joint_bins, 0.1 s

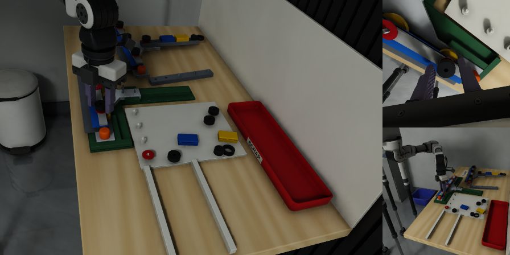R joints -78 85 95 138 96 90 -109, 556 45 54, 0 -1 -100, 75 -66 1, 39. Torso joints 638. Base. Camera 512 -601 536, 31 71 -64, 95 -29 15

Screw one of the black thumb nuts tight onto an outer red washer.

128 126 127 128 128 131 83 90 128 128 128 128
